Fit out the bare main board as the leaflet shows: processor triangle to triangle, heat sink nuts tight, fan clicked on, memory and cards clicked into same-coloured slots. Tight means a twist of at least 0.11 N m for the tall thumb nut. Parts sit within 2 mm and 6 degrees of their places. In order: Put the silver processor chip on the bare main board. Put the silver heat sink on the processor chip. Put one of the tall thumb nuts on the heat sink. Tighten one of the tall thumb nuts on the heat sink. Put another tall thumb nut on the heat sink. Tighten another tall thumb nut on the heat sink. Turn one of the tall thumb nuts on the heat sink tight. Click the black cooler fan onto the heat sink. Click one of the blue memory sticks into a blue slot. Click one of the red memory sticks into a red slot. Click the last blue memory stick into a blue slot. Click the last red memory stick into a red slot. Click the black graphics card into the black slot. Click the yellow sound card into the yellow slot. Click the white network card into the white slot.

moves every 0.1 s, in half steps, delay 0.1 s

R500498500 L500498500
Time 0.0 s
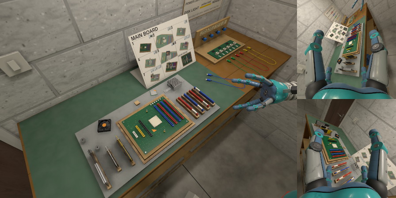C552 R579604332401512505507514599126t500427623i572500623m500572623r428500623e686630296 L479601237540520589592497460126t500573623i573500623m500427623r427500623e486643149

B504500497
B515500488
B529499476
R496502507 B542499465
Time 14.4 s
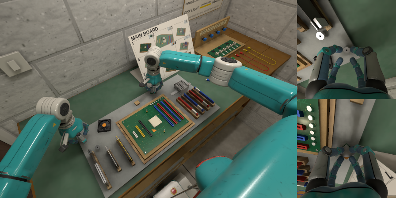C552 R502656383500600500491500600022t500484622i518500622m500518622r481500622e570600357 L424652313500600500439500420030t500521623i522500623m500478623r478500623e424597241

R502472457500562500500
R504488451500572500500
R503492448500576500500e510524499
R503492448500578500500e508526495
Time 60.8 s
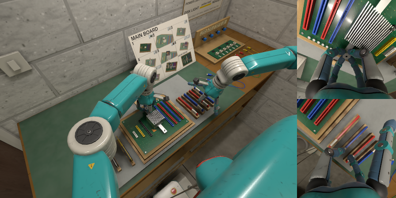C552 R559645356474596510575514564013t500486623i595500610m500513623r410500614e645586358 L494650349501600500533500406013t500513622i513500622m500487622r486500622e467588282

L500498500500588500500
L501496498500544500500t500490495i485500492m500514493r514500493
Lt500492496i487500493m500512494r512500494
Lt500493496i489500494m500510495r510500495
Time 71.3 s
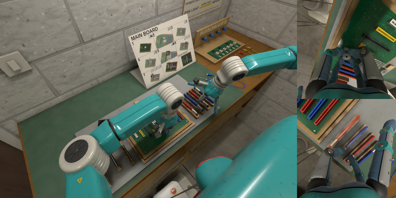C552 R559645356474596510575514564013t500486623i595500610m500513623r410500614e645586358 L514649323501600500407501464013t500514622i513500622m500487622r486500622e459601276

hold
L501500498500550500500t500491496
L501500498500600500500t500492496i486500493m500514492r514500492
L501500498502618501500i487500493m500513493r514500493
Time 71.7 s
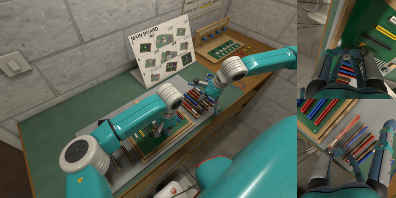C552 R559645355474596510575514564013t500486623i595500610m500513623r410500614e645586358 L514650323501600500403501478013t500514622i513500622m500487622r486500622e459601276

L501500498502618501500t500492496r513500493
L501500498500620500500
L501500498500620500500t500493497i488500494
L501500498500620500500
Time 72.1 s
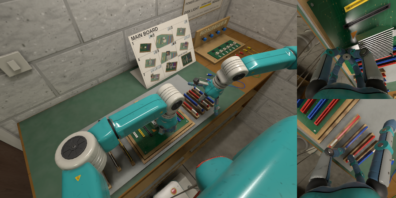C552 R559645355474596510575514564013t500486623i595500610m500513623r410500614e645586358 L514650323500600500421500561014t500514622i513500622m500487622r486500622e458596277

L501500498500620500500
L500500500500620500500m500512494
L501500498500620500500
L501500498500620500500
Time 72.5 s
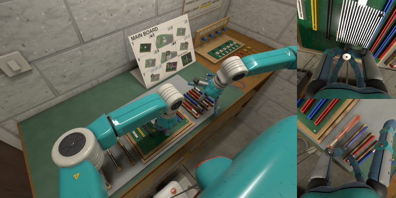C552 R559645355474596510575514564013t500486623i595500610m500513623r410500614e645586358 L514650323500600501497499600014t500514623i513500622m500487622r486500622e458593277

L501500498500620500500
L501500498501620498500e498498499
L501500498500620500500
L501500498500620500500
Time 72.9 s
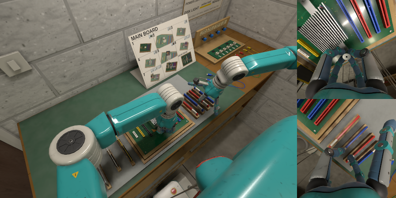C552 R559645355474596510575514564013t500486623i595500610m500513623r410500614e645586358 L514650323501600501576499565014t500514623i513500622m500487622r486500622e457591278

L501500498500620500500
L501500498500620500500
L501500498500620500500
L501500498500620500500
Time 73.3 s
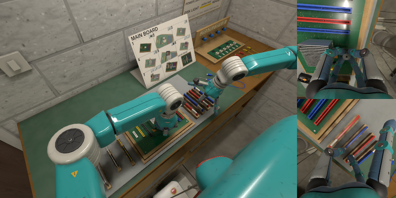C552 R559645355474596510575514564013t500486623i595500610m500513623r410500614e645586358 L514650323501600501598499482014t500514623i513500622m500487622r486500622e457589278

L502500497500620500500
L502500497500620500500
L501500498500620500500
L501500498500620500500
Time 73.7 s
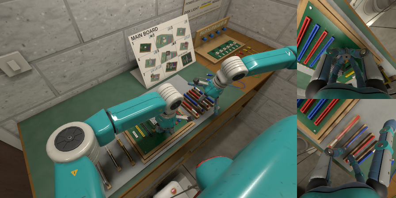C552 R559645356474596510575514564013t500486623i595500610m500513623r410500614e645586358 L514650323501600500548500412014t500514623i513500622m500487623r486500622e457587278

L501500498502620501500
L501500498502620501500
L501500498500610500500t500495497i491500496m500509495r510500495
L501498498500570500500t500498499i497500499m500503499r503500499
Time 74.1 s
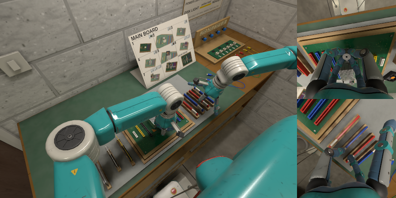C552 R559645355474596510575514564013t500486623i595500610m500513623r410500614e645586358 L514650323501600501462501408014t500514623i513500622m500487623r486500622e458586278

L499496497500518500500t500501500i501500500m500499500r499500500
L499492497500456500500t500502500i502500500m500498500r498500500e498506499
L501488498499408502500t500503500i503500500m500497500r497500500
L501490498500386500500
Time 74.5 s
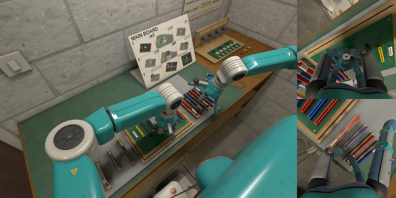C552 R559645356474596510575514564013t500486623i595500610m500513623r410500614e645586358 L514649323501600500448501415018t500515623i515500623m500484623r485500623e457586278

L501494498500382500500
L501496498500380500500t500501500m500499500
L501496498500380500500t500501500i501500500m500499500r499500500
L501498498500382500500i502500500m500499500r499500500
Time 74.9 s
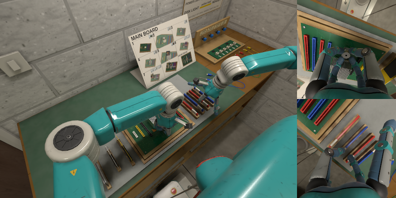C552 R559645355474596510575514564013t500486623i595500610m500513623r410500614e645586358 L514648323501600500532500405022t500518623i517500623m500483623r482500623e457586278

L501498498500382500500m500499500r499500500
L500498500500382500500m500499500
L500498500500382500500
L501496498500382500500
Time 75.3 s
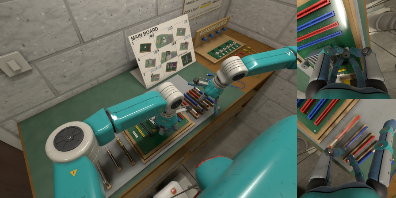C552 R559645356474596510575514564013t500486623i595500610m500513623r410500614e645586358 L514648323501600500594499465023t500518623i519500623m500482623r482500623e457587278

L501496498500382500500t500501500e498516496
L501498498500382500500
L503500499500382500500
L500498500500382500500i501500501
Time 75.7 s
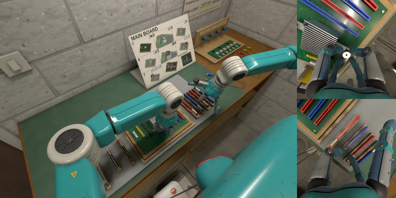C552 R559645355474596510575514564013t500486623i595500610m500513623r410500614e645586358 L514648323501600500587499550024t500519623i518500622m500481623r481500623e457589278

L501498498500380500500
L501498498500380500500
L503498499500382500500
L501496498500382500500
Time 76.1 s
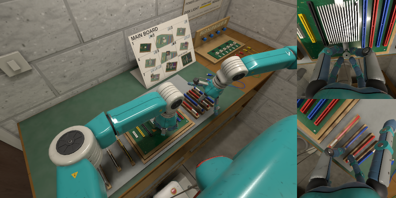C552 R559645356474596510575514564013t500486623i595500610m500513623r410500614e645586358 L514648323501600501515499599025t500519623i519500623m500481623r481500623e457591277

L501496498500382500500
L501498498500382500500
L501498498500382500500
L500498500500382500500
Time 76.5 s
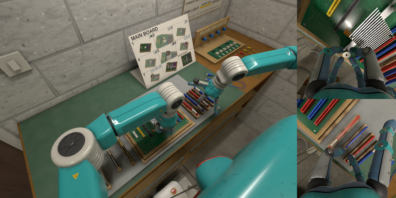C552 R559645355474596510575514564013t500486623i595500610m500513623r410500614e645586358 L515648323500600501433500574025t500519623i520500623m500481623r481500623e458593277

L500498500500382500500
L501500498498382499500
L501502498498390499500t500497500i495500499m500504500r504500500
L501502498500430500500t500496500m500505500
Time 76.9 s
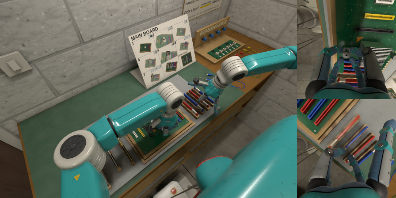C552 R559645356474596510575514564013t500486623i595500610m500513623r410500614e645586358 L514648323501600500400501495025t500519623i520500623m500481623r481500623e458596277

L501502498i495500500m500505500r504500500
L501500498500496500500t500496500i496500500m500505500r505500500
Lt500496501i496500500m500501500r500500501
Lt500501500i498500499m500503499r502500499
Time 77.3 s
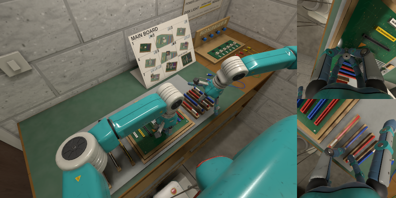C552 R559645355474596510575514564013t500486623i595500610m500513623r410500614e645586358 L514649323501600500407501464017t500515623i515500623m500485624r485500623e458598277

Lt500497498i493500497m500508496r507500496
L501500498500508500500t500493496i489500494m500513493r513500493
L501498498500550500500t500494497i491500495m500510495r510500495
L501498498500594500500
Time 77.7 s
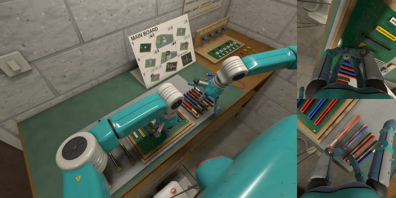C552 R559645356474596510575514564013t500486623i595500610m500513623r410500614e645586358 L514649323501600500404501471014t500514623i513500623m500487623r486500623e458598277

L501498498502614501500
L501498498502618501500i491500496m500510495r510500495
L501498498500618500500t500494497i489500495m500511495r511500495
L500498500500618500500t500492496i488500494m500512494r512500494
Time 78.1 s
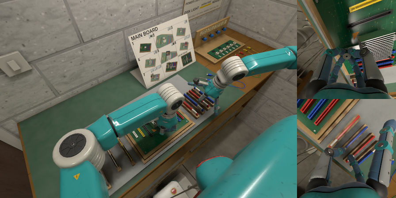C552 R559645355474596510575514564013t500486623i595500610m500513623r410500614e645586358 L514649323500600500415500552014t500514623i514500623m500487623r486500623e458594277

L500498500500618500500r513500494e499492502
L501498498502620501500m500513494
L501498498502620501500r512500494
L501498498500618500500
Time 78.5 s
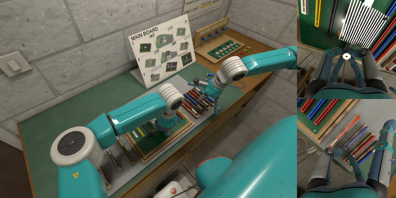C552 R559645355474596510575514564013t500486623i595500610m500513623r410500614e645586358 L514649323500600501487499599014t500514622i514500623m500487623r486500623e458592278

L501498498500618500500
L501498498500618500500
L501498498500620500500
L501498498500620500500
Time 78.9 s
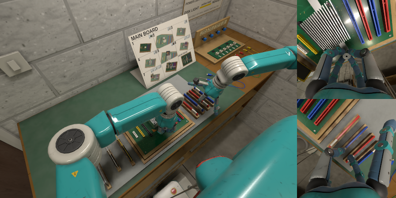C552 R559645356474596510575514564013t500486623i595500610m500513623r410500614e645586358 L514649323501600501569499573014t500514622i514500623m500487623r486500623e457589278

L501498498500618500500
L501498498500618500500
L501498498501618498500
L501498498501620498500
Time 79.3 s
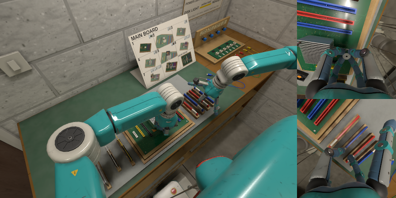C552 R559645356474596510575514564013t500486623i595500610m500513623r410500614e645586358 L514649323501600500600499492014t500514622i514500623m500487623r486500623e457587278

L501498498502620501500
L501498498502618501500
L501498498500618500500
L501498498500618500500
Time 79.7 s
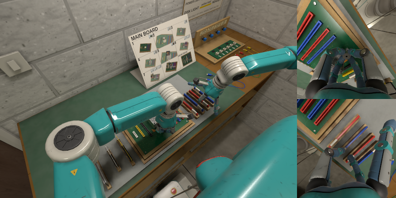C552 R559645356474596510575514564013t500486623i595500610m500513623r410500614e645586358 L514649323501600501557500418014t500514622i514500623m500487623r486500623e457586278

L501498498500618500500
L501498498500620500500
L501498498500620500500
L501498498502610501500t500494497i491500496m500510495r509500496
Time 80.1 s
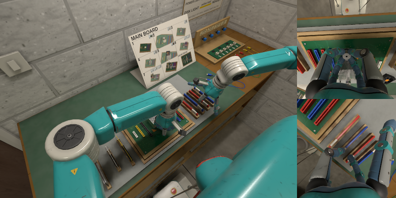C552 R559645356474596510575514564013t500486623i595500610m500513623r410500614e645586358 L514649323501600500471500404014t500514622i513500623m500487623r486500623e458585278

L501496498502568501500t500498499i497500499m500503499r503500499
L499494497500518500500t500501500i501500500m500499500r499500500
L501492498500456500500t500502500i502500500m500498500r498500500
L501492498500406500500t500503500i503500500m500497500r497500500e502508501
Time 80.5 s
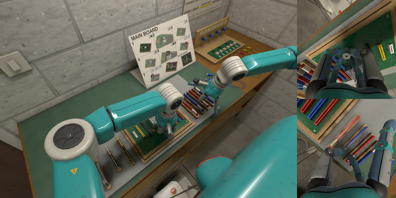C552 R559645356474596510575514564013t500486623i595500610m500513623r410500614e645586358 L514649323501600500440501420017t500515623i515500623m500485624r485500623e458584278

L501492498500384500500
L501496498500382500500
L500496500500382500500i502500500m500498500
L501498498498382499500r499500500
